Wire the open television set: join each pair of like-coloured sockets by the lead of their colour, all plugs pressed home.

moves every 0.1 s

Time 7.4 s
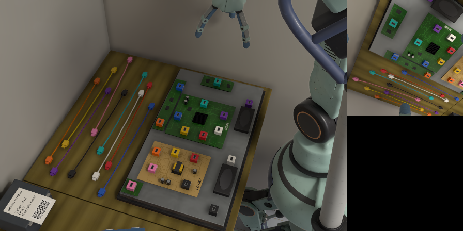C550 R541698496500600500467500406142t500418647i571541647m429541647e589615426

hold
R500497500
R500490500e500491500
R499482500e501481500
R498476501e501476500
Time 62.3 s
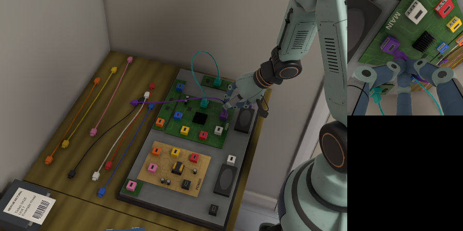C550 R546748468448584514416446511000t500493647i505504647m493502647e581611434

hold
hold
hold
R501503500501501505500
R503505501502503509500
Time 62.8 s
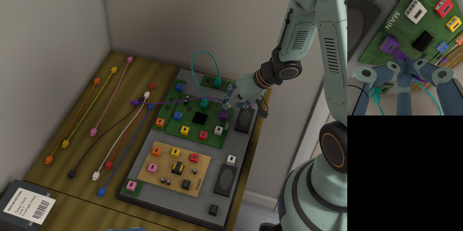C550 R546748468446583514418444512000t500493647i505504647m493502647e582612435

R504506503503504510500
R503506502503503510500
R502506501502502506500
R501505501
R500504500
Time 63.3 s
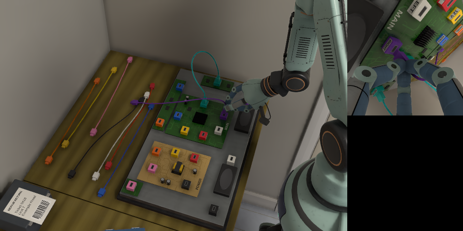C550 R547751469436575520426434513000t500493647i505504647m493502647e583618444

R500504499
R500504499
R500504500500500501500
R501505500
R502506500
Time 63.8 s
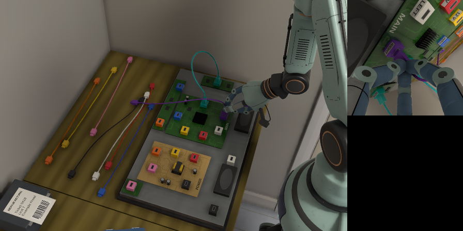C550 R547753469436574520427433513000t500494647i505505647m493504647e583620447

R502508499
R501509500t500506497m508495495
R501510500
R501510500m509494495
R500508500
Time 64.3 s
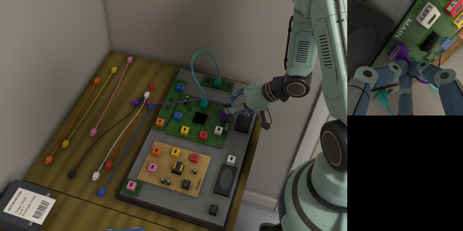C550 R548755468435573520427432512001t500496646i505510647m492506647e583622449

Ri493489495
R500506500
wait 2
R499503500
R498500501499500498500
R497498501
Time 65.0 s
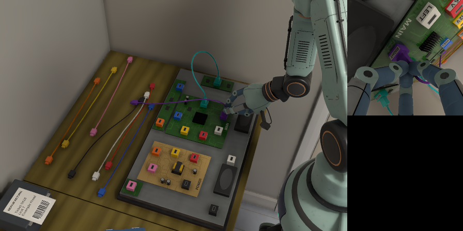C550 R548755468435573520427432513000t500496645i505509647m492506647e583622449

R497496501
R498496501
R499496501
Rt500507497i491493495m510495495
Rt500508496i490493494m511495494
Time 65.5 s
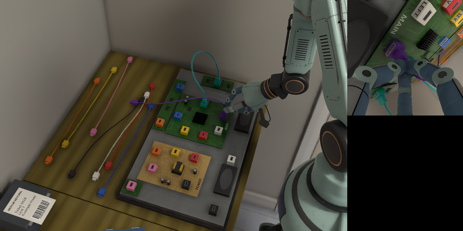C550 R547753469436574520426433513000t500494646i505505647m493504647e583620447

Rt500509496i489492493m512494493
Rt500510495i488491492m513493492
hold
Rt500503497i495495495m507497495
Rt500491499i507502498m495503498
Rt500484500i515507499m487508499
Rt500484500i516508500m487509500
Rt500490501i511506501m490506501
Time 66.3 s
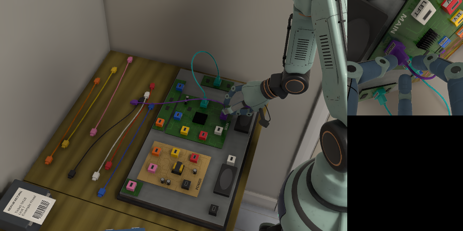C550 R547753469436574520426433513026t500479646i518510646m482510646e583620446

hold
hold
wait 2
R500498502
R504487512504502501500
R508474523508504502500
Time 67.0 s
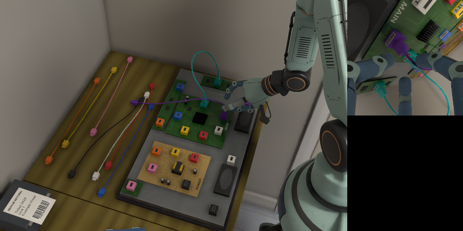C550 R548749472436573524427432512031t500476647i520512646m480511646e584618445

R512463529511505502500
R513457531514505502500
R510453528519499498500
R504453522524492494500
R492460511524487492500
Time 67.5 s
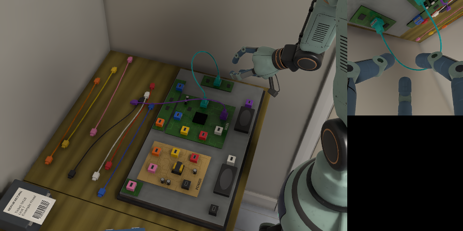C550 R553727486436564543426433490031t500476647i520512646m480511646e591606427

R482470501522483491500
R474486490519479489500
R469500482516477488500
R469510477513476488500
R472514476513476488500
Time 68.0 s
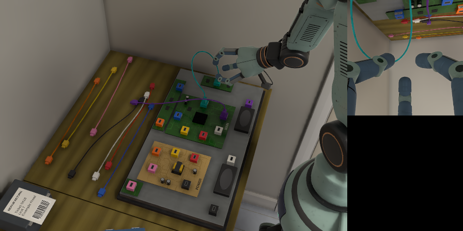C550 R537722479432564537431463438031t500476647i520512646m480511646e587603418

R473514481514476488500
R472511487515476489500
R469506497517476491500
R466501506519477492500
R464499511520478493500
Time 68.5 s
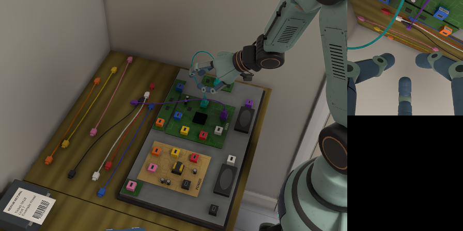C550 R522726475431566528458495409031t500476647i520512646m480511646e580606421

R463498512521478494500
R463500512521479494500
R462501512521479494500
R462502511521480494500
R462504511522480494500
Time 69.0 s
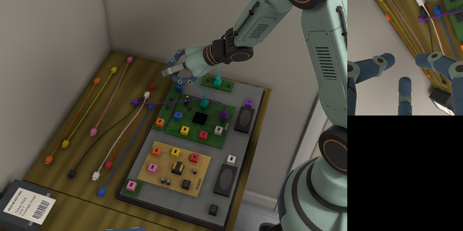C550 R498726482428564525503540408031t500476647i520512646m480511646e571611426

R461508512522480494500
R462513512521480493500
R465521511521480492500
R470529509521480491500
R479539507520480489500
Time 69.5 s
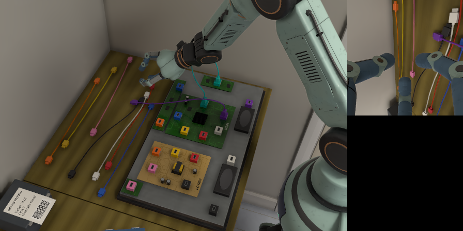C550 R480737487429566523542567439031t500476647i520512646m480511646e558623434

R486545505520480488500
R491547503519480488500
R492545502517481489500
R493540503511487492500
R494533503505493495500
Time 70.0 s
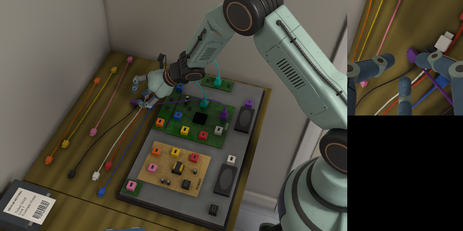C550 R475760488435573521568569475031t500476647i520512646m480511646e547639442

R497519501502497498500
R499506500
hold
hold
R500504501499502498500t500506499i496498500m504498500
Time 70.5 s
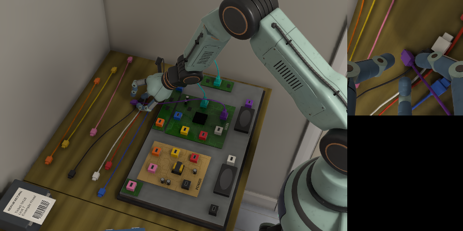C550 R474765489436574521570568478031t500477647i520512646m480511646e545643443

R499507501499504497500
R499508501t500505500i496498500
R500508500t500504500i496499500m504498500
R500507500t500504500i497501501m504498500
R500507500t500504500i498503502
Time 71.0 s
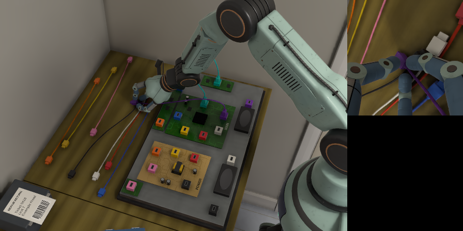C550 R474768489438575522571566475014t500485646i512502644m486508646e543645443

R499507500t500504500i498504502m504498500
R499506500t500504500i499505503m504498500
R500505500t500504500i499506504m504498500
R500505500t500504500i500506504m504497500
R500505500499500499500t500505500i499506504m505497500
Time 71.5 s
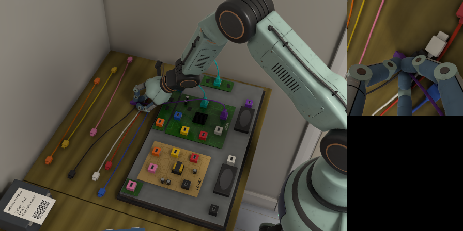C550 R474769489438575522571566475005t500488647i507497643m489506647e543646443

Rt500506500i499506504m506497500
Rt500507499i498506504m507497499
R500504500t500505498i497505503m508497498
R500502501t500504497i496505502m509496498
R500499501t500504497i495504502m505498498
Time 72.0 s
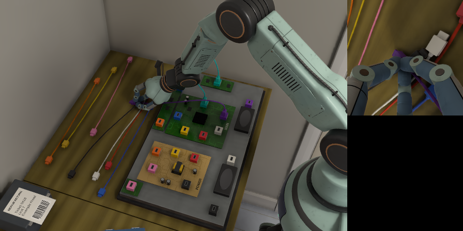C550 R474768489438576522571565475003t500488649i506497646m492504649e543646443

R499495501t500508496i497505500m507497496
R500491500t500513495i492501496m511494493
R500486500t500512495
R500483500i490498495m510494494
R500489500t500510495i489497495m511493493
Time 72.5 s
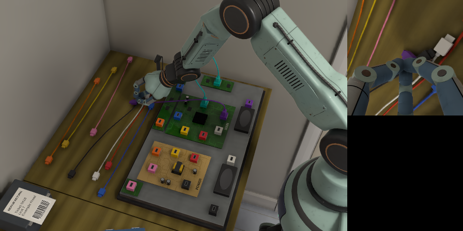C550 R474762489438576522571565475000t500492648i506501646m495504647e545641441

Rt500511494i488496493m512492492
Rt500509495i491497495m509494494
R500500500t500505497i495500498m505496497
R501498500m504496497
R502489500501497500500t500500498i500503499m499499498
R503481499503494499500t500491499i508508500m491504499
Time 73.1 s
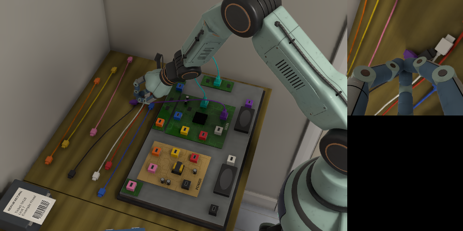C550 R474761489438576522572565475000t500491647i507502646m495504648e546639441

R502492500505491498500t500485499i514511500m485507499
R500509500506489497500t500486500m486508500
R498519501
R497520502501498500500
R498513501t500500501i501500500m499501500
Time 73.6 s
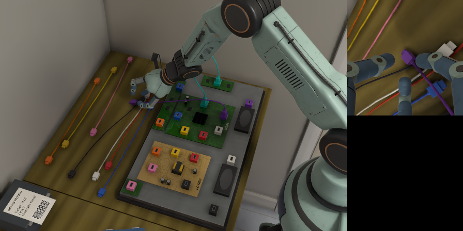C550 R474762489438576519576564490031t500476646i520512646m480512646e545642443

R499504500t500501500
hold
hold
R499504501500500498500t500505500i496498500m504498500
R499508501500501497500
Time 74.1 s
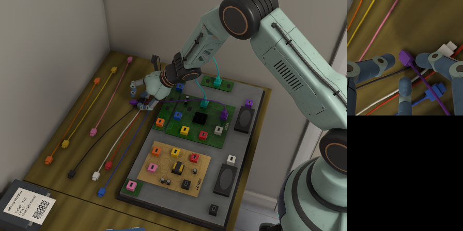C550 R474765490438577519576564491030t500478647i520512646m480512646e545644443

R499509501t500505500i496498500m504498500
R500508501t500505500i496498500m504498500
R500508500t500505500i497500501m504498500
R500507500t500505500i497502502m504498500
R499507500t500505500i498504503m504497500
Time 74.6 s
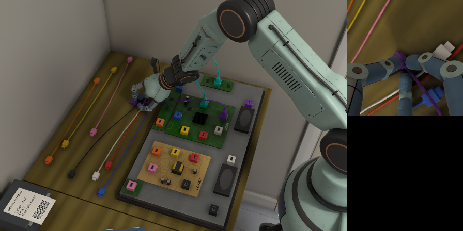C550 R474768490440577520577563490013t500486647i513501643m486509646e543646444

R500506500t500505500i498505503m504497500
R500506499t500505500i499506504m504497500
Rt500506500i499506504m504498500
Rt500501499i499506504m505498500
R500506500i498506504m505497500
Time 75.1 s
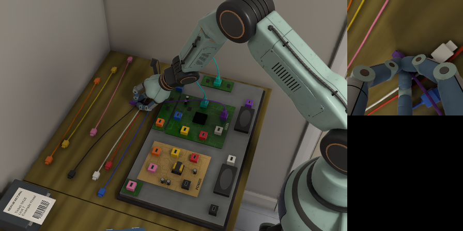C550 R474769490439577520577563490005t500489648i508497644m490506647e543646444

Ri497506503m506497499
R500504501i497506503m507497499
R499501501i496506503m507497499
R499498501i495506502m508496498
R499495500i498507501m505498497
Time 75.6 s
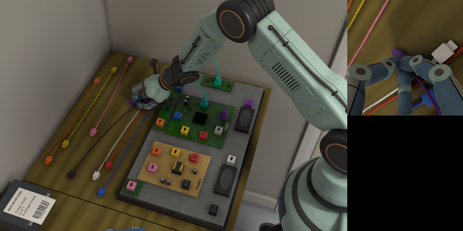C550 R474768490440577519577563490003t500487648i507497646m493503649e543646444

R500492500t500510496i491502496m511494493
R500486500m511494493
R500483500
R501489500
hold
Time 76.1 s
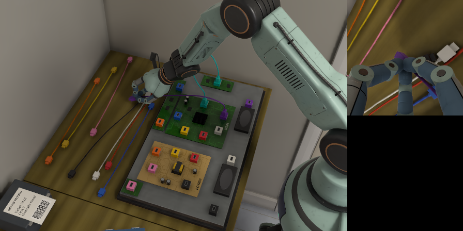C550 R474762490440577520577563490000t500490647i507501647m496503647e545641442

hold
hold
R503483500496505503500
R506465499492511506500
R509453498487516508500
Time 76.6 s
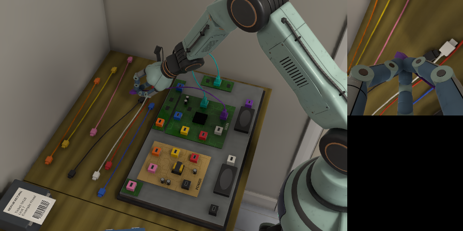C550 R475752490437575520572566476000t500491647i507501647m496503647e548636440

R511449498484519510500
R513447499482520511500
R516448498481520511500
R523454498481521510500
R530460497480521509500
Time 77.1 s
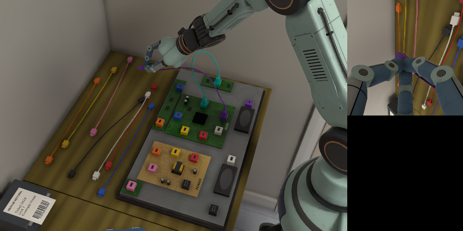C550 R483727489431569521544563436000t500491647i507501647m496503647e563618430

R536469497480521507500
R540477496480521505500
R542485496480521505500
R543490496479522505500t500507497i490497495m510494494
R542494496479522504500t500508496i489496494m511493493
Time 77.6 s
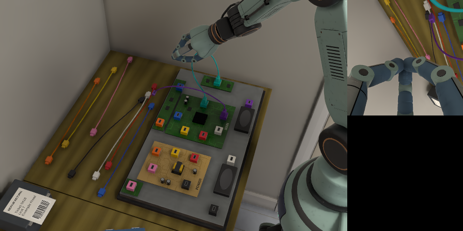C550 R508714487432570523500531405000t500491647i507501647m496503648e577607421

R542496496480522503500i488496493m512493492
R542499496480522503500t500509495i487495493m513492492
R541500496480522504500t500504498i493499497m505497496
R540502496481522504500t500503498i494499497
R539503496481523503500
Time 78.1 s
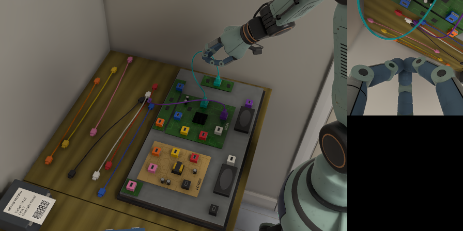C550 R528713485436573524463498407000t500491647i507501647m495503647e586602415

R538504497481523503500m505496497
R538505497481523503500i495499497
R537507497481523504500
R536508497481523504500
R534511497481523503500
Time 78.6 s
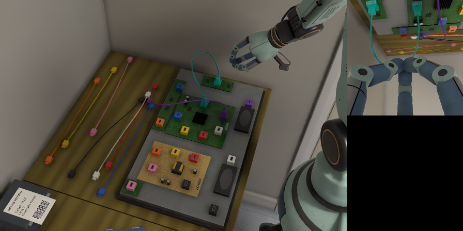C550 R550717484441577524430465438000t500490647i507501646m495503647e592601414

R533513497481523503500i495499498
R529517498480522503500m504497497
R525522498479521503500
R519529499478520503500
R513534500477518503500
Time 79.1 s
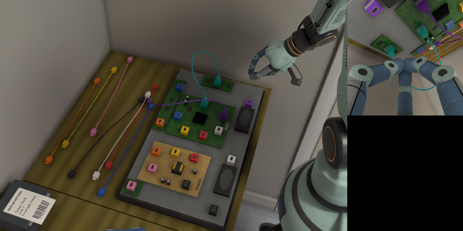C550 R565730482444582516417445493000t500490647i507501646m495503647e595604424

R509536501476517503500
R507534501477515502500
R505531500482512501500
R502527500487508500500
R500516500493504500500
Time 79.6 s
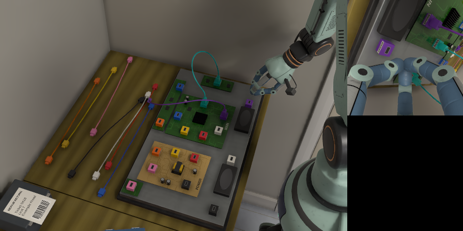C550 R568747482444583500421446530000t500490647i507501646m495503647e597615444

R500505500
hold
R500500500500500499500
hold
R500500500500500500500
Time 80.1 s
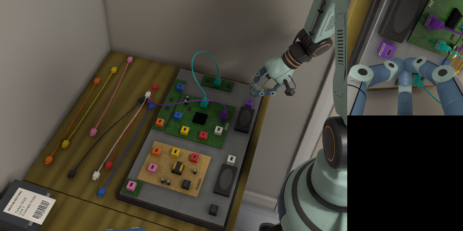C550 R568747482444583500421447531000t500490647i507501646m495503647e597616446

Ri496499498
R500498500501499500500m503497497
R497489500508496497500t500499499i501501499m498499498
R493481499516492494500t500491500i509506500m489505500
R487477498521487492500t500486500i515510500m484508500
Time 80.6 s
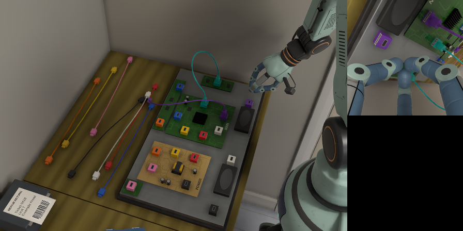C550 R566742482449585509416448515009t500486646i511504646m490505646e595612439

R481478499522483491500m486508501
R475482501521481490500
R471486501521479490500
R469488501520479489500i501501500m499501500
R467489501519479489500i499501500
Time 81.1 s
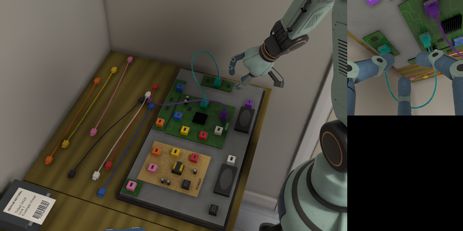C550 R551733483459588526412469465033t500476646i522511646m478511647e587604422

R466490502519478489500
R465491502518478488500m501500500
R464491502517479487500
R463491502517479486500
R462491501517478485500
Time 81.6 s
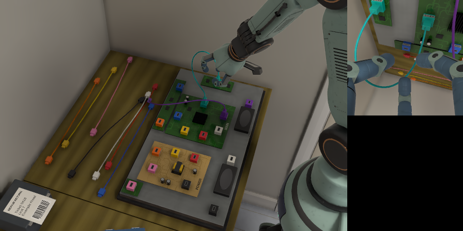C550 R531728484468586539431508428032t500476646i521512646m479511647e580604415

R461491502516479485500
R460492502514480484500
R459493502513481483500
R456493502511481482500
R453495502510480480500
